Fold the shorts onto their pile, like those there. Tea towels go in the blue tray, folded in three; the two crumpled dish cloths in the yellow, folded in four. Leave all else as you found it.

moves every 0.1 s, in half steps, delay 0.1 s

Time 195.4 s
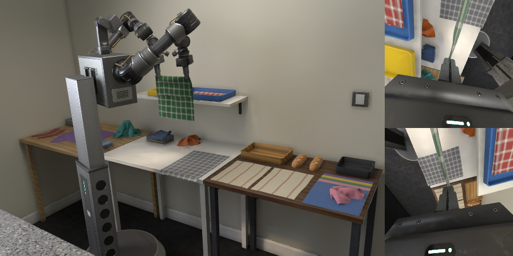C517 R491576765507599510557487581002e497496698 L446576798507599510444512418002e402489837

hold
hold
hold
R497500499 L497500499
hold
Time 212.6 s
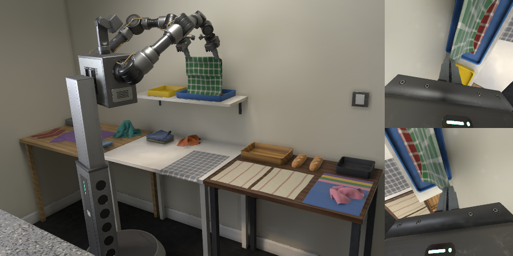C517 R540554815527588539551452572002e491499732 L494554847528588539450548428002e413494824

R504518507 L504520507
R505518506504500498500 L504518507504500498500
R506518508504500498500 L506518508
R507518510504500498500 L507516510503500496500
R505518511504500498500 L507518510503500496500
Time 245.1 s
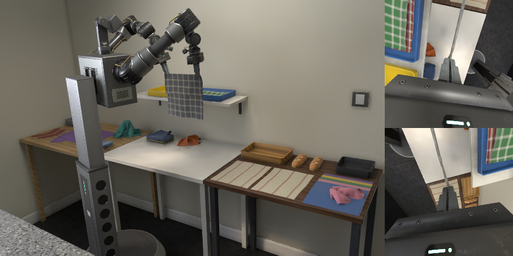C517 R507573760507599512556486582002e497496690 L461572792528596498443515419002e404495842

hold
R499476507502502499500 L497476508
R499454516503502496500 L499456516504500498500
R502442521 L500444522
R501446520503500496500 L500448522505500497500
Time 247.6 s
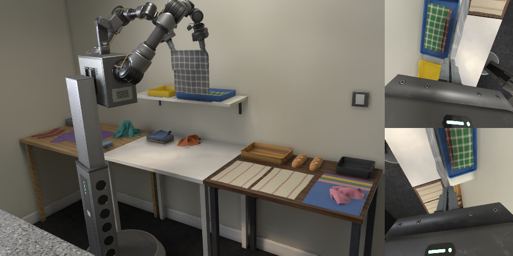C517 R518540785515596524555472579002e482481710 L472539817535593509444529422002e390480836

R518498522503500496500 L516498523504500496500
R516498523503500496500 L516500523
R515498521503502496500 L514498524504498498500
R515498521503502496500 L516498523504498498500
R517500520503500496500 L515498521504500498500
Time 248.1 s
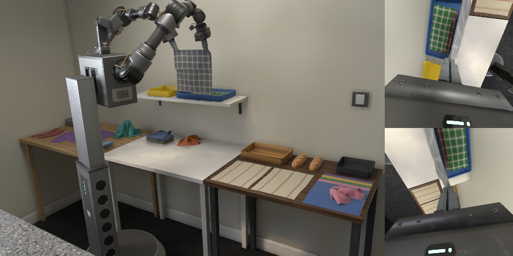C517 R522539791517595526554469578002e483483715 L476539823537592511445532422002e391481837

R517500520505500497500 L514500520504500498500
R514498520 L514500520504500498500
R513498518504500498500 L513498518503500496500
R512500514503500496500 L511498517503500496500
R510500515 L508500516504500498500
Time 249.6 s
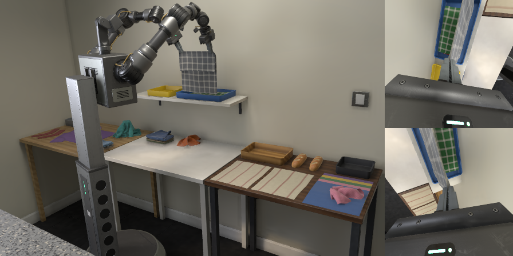C517 R530543801521592532553461576002e485488723 L484543833541589517447539425002e395483837

R500516500 L500516500502500499500
R500516500 L500516500502500499500
R500512500 L500512500
R500510500502500499500 L498510501502500499500
hold
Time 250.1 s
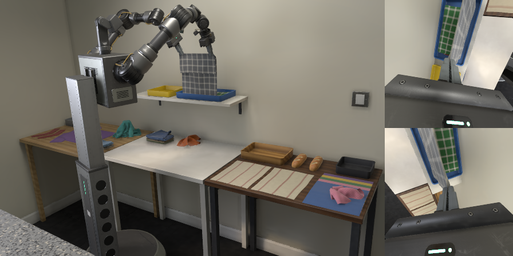C517 R530547801522592533552460575002e488489721 L484546833542589518447540425002e395485839

hold
hold
hold
hold
L500500500
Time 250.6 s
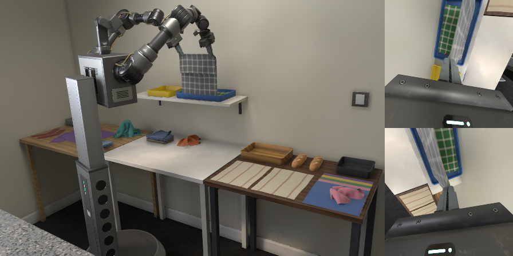C517 R530547801523591534552459575002e488490720 L484547833542589518447541426002e395485840

hold
R500502500 L500502500
R498506501 L500506500
R498508501 L500510500
R498510501 L501510502
R499510503 L501510502499498498500
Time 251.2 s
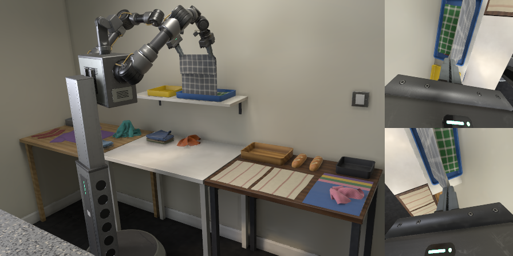C517 R530548801523591534552459575002e489490720 L484548833542589519447541425002e395486840

R499510503 L501510502
R500508504 L502508504
R503506505501502497500 L504506504502500499500
R506504508 L506504508
R507502510504500498500 L507502510502500499500
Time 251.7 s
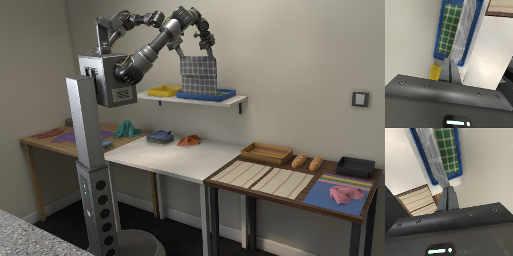C517 R530550802523591534552459575002e489491720 L484550834543588519448541425002e396487841

R509502513 L509502513504500498500
R510502515504500498500 L512502514
R510504515 L512504514504500498500
R510504515503500496500 L510504515
R510504515 L507504514503500496500
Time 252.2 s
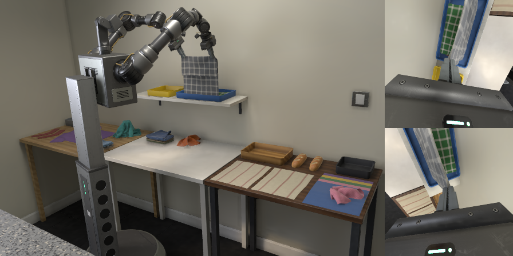C517 R532551805525590535552457574002e490493723 L487551837544588521448543426002e397488841

R509504513504500498500 L507504514
R510504511504500498500 L509504513504500498500
R510506511 L508506512504500498500
R510506511504500498500 L510506511
R508508512 L508506512501500497500
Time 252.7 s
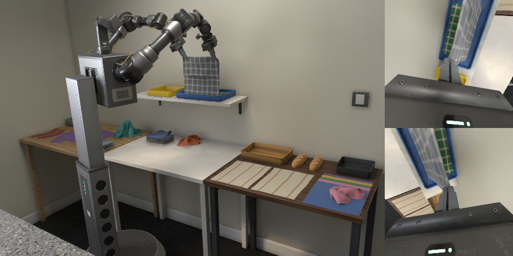C517 R535553809526589537551455573002e491495725 L489552841545586522449546427002e398490842

R508506512504500498500 L509508513504500498500
R509508513 L508508512504500498500
R509508513503500496500 L508508512504500498500
R508510512 L508508512e502502499
R508510512504500498500 L508510512504500498500
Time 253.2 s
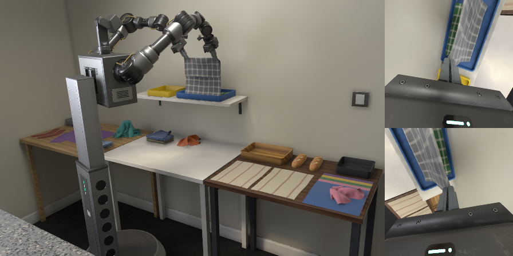C517 R537555812527588539551453572002e492497727 L491554844546585524450548428002e400491843

R508510512504500498500 L508510512503500496500
R508510512504500498500 L508512512503500496500
R508510512503500496500 L508512512504500498500
R506514512503500496500 L508514512504500498500
R506514512504500498500 L508514512504500498500
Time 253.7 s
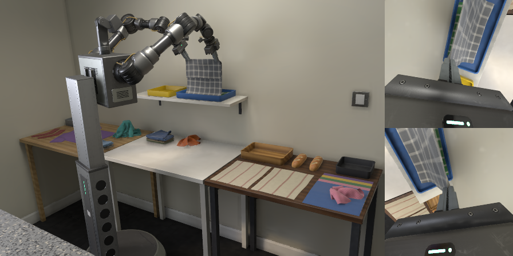C517 R539557814529587541550450571002e493499728 L494557846548584526451550429002e401493844

R508514512504500498500 L508514512503500496500
R510514511504500498500 L508514512503500496500
R507516510504500498500 L508516512504500498500
R508516512504500498500 L508516512504500498500
R508516512504500496500 L507516510504500498500
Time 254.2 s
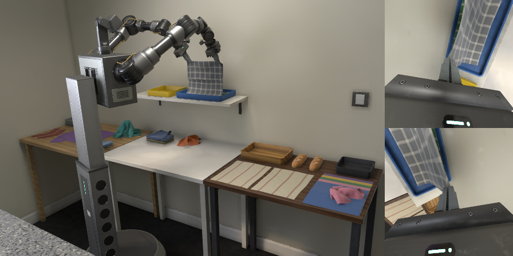C517 R541561817530585543549447570002e495502730 L496561849549582528452553430002e402495845

R508516512 L508516512503500496500
R508516512504500498500 L508516512504500498500
R508516512504500498500 L508514512504500498500
R508516512 L508514512504500498500
R510514511503500496500 L508516512503500496500
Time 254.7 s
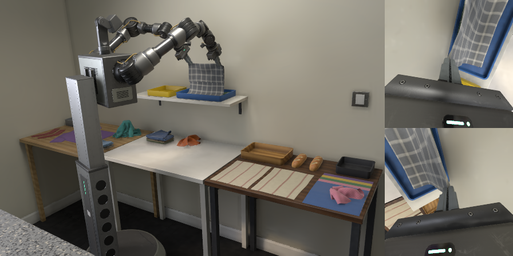C517 R543565820532583546548444568002e496506731 L498565852551581530452556432002e404498846

R509514513504500498500 L509516513503500496500
R509516513504500498500 L509516513504500498500
R509516513504500498500 L509516513504500498500
R511516512503500496500 L509516513504500498500
R511516512503500496500 L509516513503500496500
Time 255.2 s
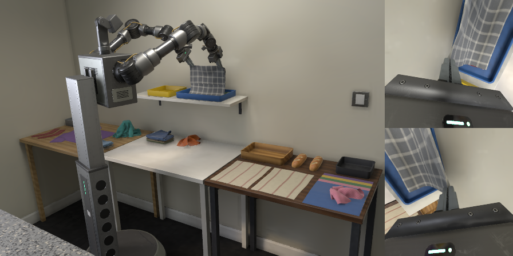C517 R546569823533582548547442567002e497509733 L500569855552579532453558433002e406501847

R509516513504500498500 L509514513
R509516513504500498500 L508516512504500498500
R508516512504500498500 L508516512504500498500
R508514512503500496500 L510514511504500498500
R507512510504500498500 L510512511504500498500e506506499
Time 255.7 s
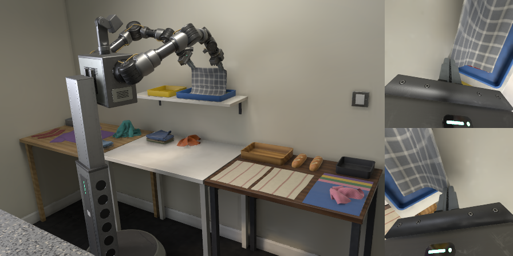C517 R548573827534580549546440565002e498513735 L502573859553577534454560435002e407504849

R507514510504500498500 L507514510504500498500e505504497
R507514510504500498500 L505514509
R507512510 L506514508503500496500
R505510511503500496500 L507512510
R505512511 L507512510504500498500
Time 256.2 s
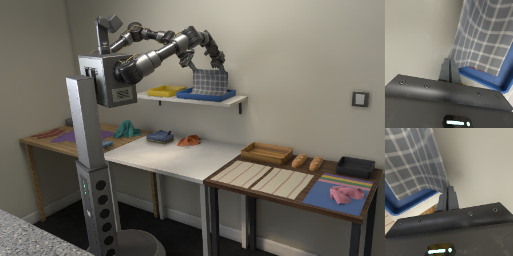C517 R550577829536578551545437564002e499516737 L504576861555576536455563436002e409506849

R505512509504500498500 L506510508
R505510506 L504510504502500499500
R504510503e499502503 L503510505
R504510503 L502510504
R501510502 L502510504
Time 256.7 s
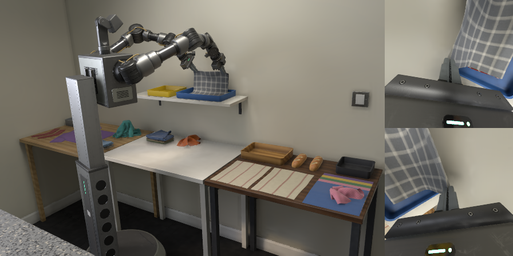C517 R552580831537577553544436563002e500519738 L506579863555575537456564437002e410509849

R501510502 L499510503
R501510502 L501510502
R500508500 L500508500
R500506500 L500506500
hold
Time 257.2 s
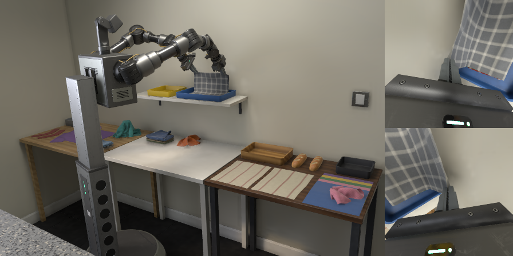C517 R552582832537577553544436563002e500520739 L506582864555575537456564437002e410510850

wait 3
L500500500
hold
R499500498
R496504497 L498504496
R496510496 L496510496502500499500
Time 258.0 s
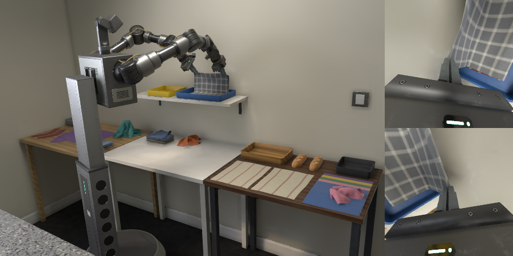C517 R552583832537577553544436563002e500520739 L506582864555575537456564437002e411511850

R493514495 L494514492
R492516493 L494516492
R491516491 L492518488
R491516487501500497500 L490516489502500499500
R490516485 L489516488
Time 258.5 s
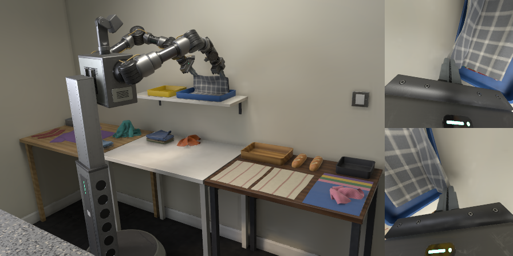C517 R550586830537577553544436563002e501521737 L505586862556574538456565437002e411512851

R488516486504500498500 L488516486503500496500
R488516486 L489516483
R490516485 L490516485
R488518486 L490518485
R488518486502500499500 L488520486502500499500
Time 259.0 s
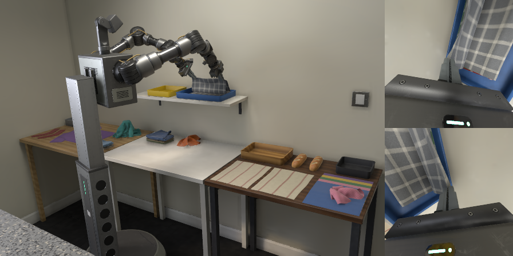C517 R548591826538575554543434562002e504522731 L502590858557573539457566438002e411513851

R488518486 L488518486e504500496
R488518486 L488518486e504498494
R491516487 L490516485
R491516487 L491516487
R493512490 L493512490
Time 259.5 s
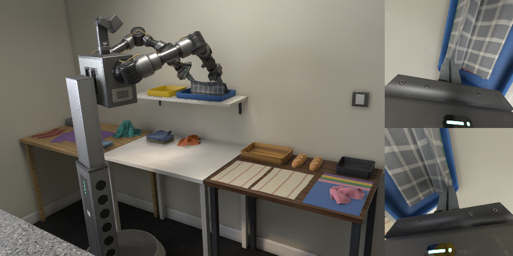C517 R545595823538575554543433561002e506523728 L500595855557572539458567439002e412513851

R495510494 L495510494502500499500
R496504497
hold
R500500500501500497500
R500500500
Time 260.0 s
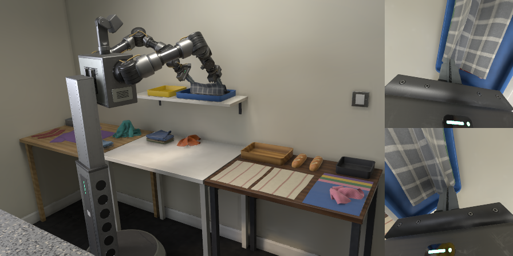C517 R544597822538575554543434561002e507524726 L499596854557572540458567439002e412514850

hold
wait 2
R496502496 L496504496
R494506492 L492508493
R491512487501500502500 L489512488
R490516485 L488514486
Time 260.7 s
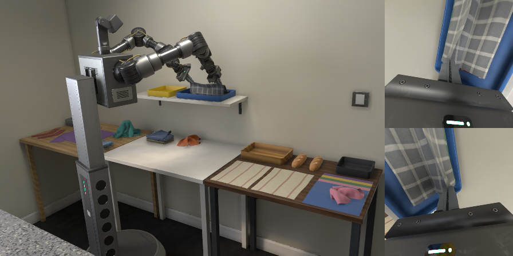C517 R544597821539574555542433561002e507524725 L498597853557572540458567439002e412514850

R487518482 L487518482499502503500
R487520482 L487520482
R487518482e511514481 L487520482
R487518482e511516481 L487518482
R487518482e511518481 L487518482
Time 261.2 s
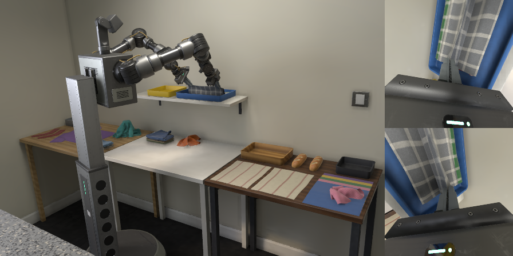C517 R541602817538574555543433561002e509526721 L495601849557572539457567439002e413516850

R486520480e507510483 L486520480
R486520480e506508486 L486520480
R487518482 L485518483
R488516486 L487516487
R490512489 L490512489
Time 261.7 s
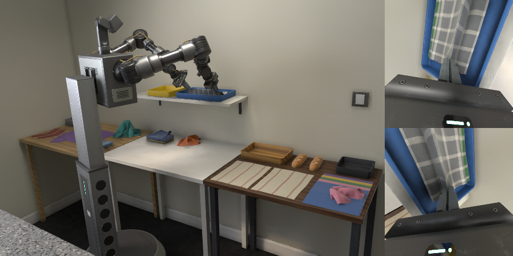C517 R538607812538574555543433561002e511529717 L492606844557572539457567439002e415518849

hold
L498502496
R500500500
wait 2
R498502496 L499502498
R496502496 L498502496
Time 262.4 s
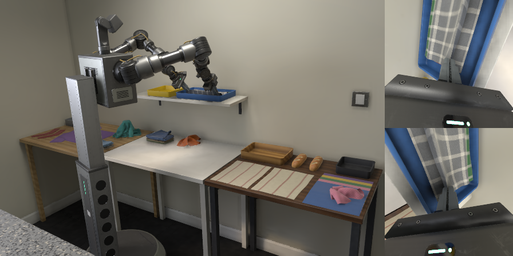C517 R537608811538574555543433561002e512529716 L491608843557573539457567439002e416518849

R495504494 L496502496502498499500
R495502494500500500510 L495502494502498499510
R497502495500500500506 L496502496500500500506
R498500496500500500503 L498500496498500501508
L499500498
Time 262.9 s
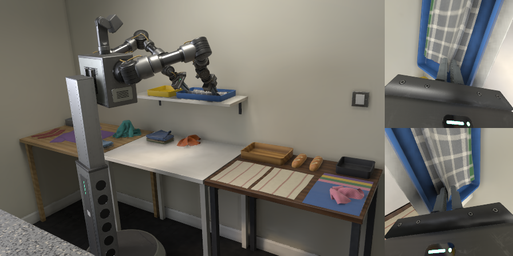C517 R536609810538574555543433561012e512530715 L490608842557572540457567439012e417519848

R497498499 L499498498500500500508
R497498499498500501504 L499498498500500500500
R499498498498500501508 L499498498498500501512
R499498498 L499498498
R499496498498500501500 L497498499
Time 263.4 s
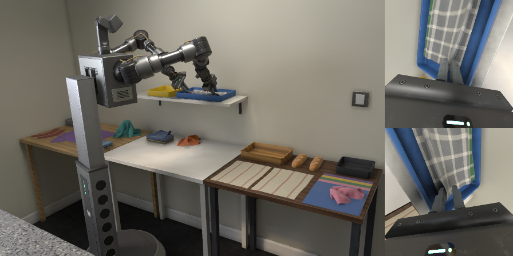C517 R535609809538575554543434561019e512529715 L490608841556573539457566439014e417518848

R496494497 L496496497498500501500
R496492496498500501500 L495492494
R493488490496500502500 L494488492498500501500
R492484488 L492484488498500501500
R489480488496500502500 L490480489496500502500
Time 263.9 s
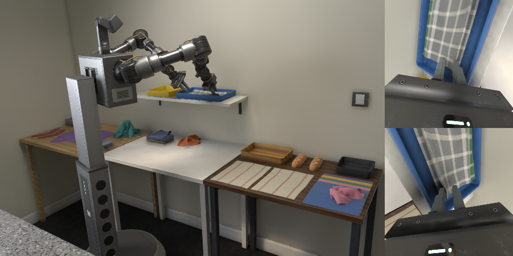C517 R535607808537576553544435562019e512528715 L489607840556574538456565438018e416517848

R489480488496500502500 L489478488496500502500e492476493
R489478488496500502500 L489478488496500504500
R488478486495500503512 L488478486496500504512
R490478485496500504500 L488478486495500503500
R490476485496500504500 L490476485495500503500
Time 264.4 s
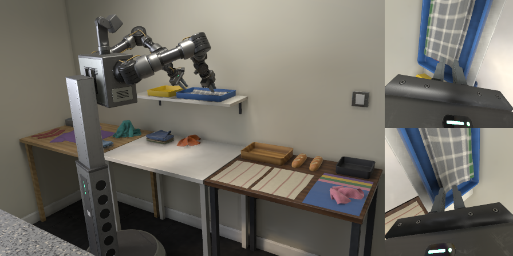C517 R532602805536578551545438564019e511523713 L486602837554576535455562436018e414512847

R488474486494500505500 L490472485494500505500
R488470486491500505500 L487472484492500506500
R487470484491500505500 L487470482492500506500
R486472480490500507500e487468497 L485472483492500506500
R483472480490500507500 L485472479490500507500
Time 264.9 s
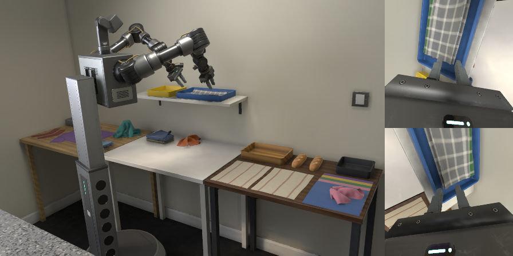C517 R530596801533582546547443568031e509518711 L484595833551580531453556432030e410507847

R481472476490500507505 L483472475490500507505
R475474468488500508500 L477472467488500508500
R469474457485500510510 L470474459487500509506
R462476447483500511500 L463476449483500511500e482474496
R459474445483500511506 L459476445483500511506
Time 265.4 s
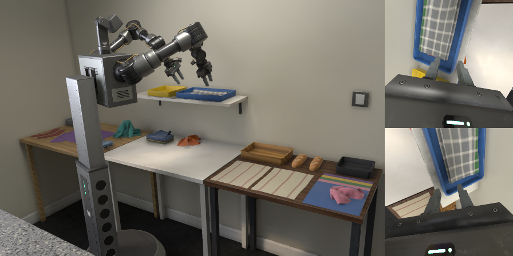C517 R524589794527588538551453573041e506510709 L479589826546586523449547428040e407502847

R460480448485500510500 L460478448485500510500
R470484459488500508500 L468484458488500508500
R484492477492500506500 L482492478
R494498492 L494498492
hold
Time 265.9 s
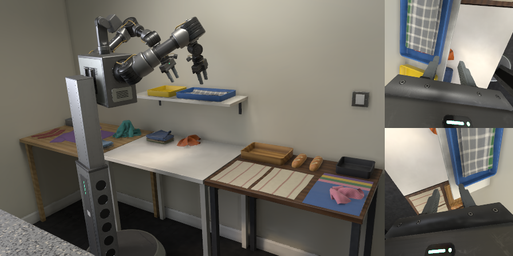C517 R516585783520594528554465577047e504505704 L470584815539591514447535423046e404498846

hold
hold
hold
hold
R499498498
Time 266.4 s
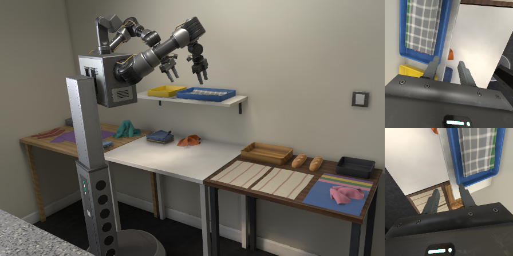C517 R516585783520594528554466577047e503505704 L470584816539591514446535423046e404498846

hold
hold
hold
hold
hold
B500500497
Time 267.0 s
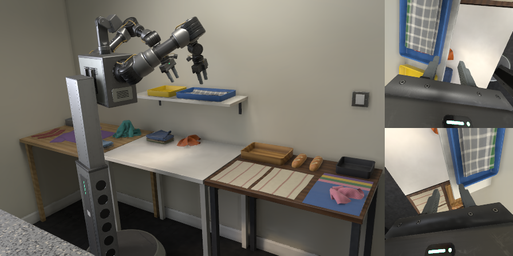C517 R516585783520594528554466577047e503505704 L470584816539591514446535423046e404498846

B500500491
B500500484
B500500477
R500500496 L503500496 B500500471
B500500465
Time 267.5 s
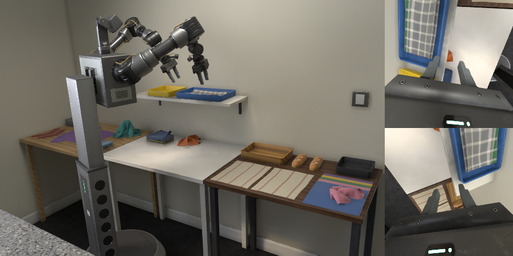C517 R518585777521594527557466575047e502505699 L473584812540591512443535425046e408498845

B500500460
B500500454
L499498498 B501500448
R501500497 B501500444
R501500497 B500500439
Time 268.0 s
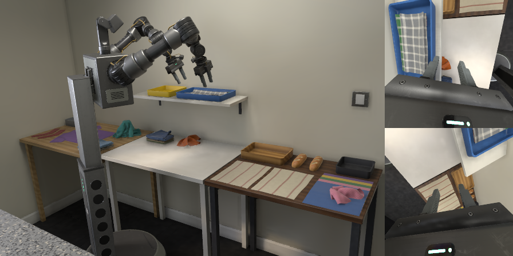C517 R522585753525594523568466565047e494505678 L484584794541591506432535435046e425498837

B500500434
B500500430
B501500426
L499500498 B501500422
R499500498 B501500420
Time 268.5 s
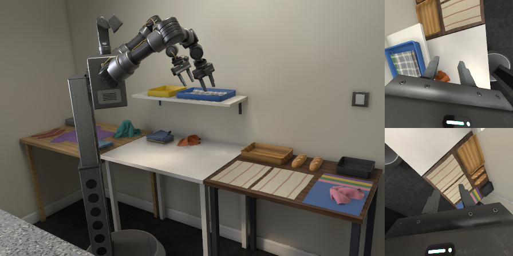C517 R522585714530594516582466546047e476505649 L495584763541591495418535454046e448498820

Re496494500 B500500418
B500500417
B500500415
B501500414
B501500412
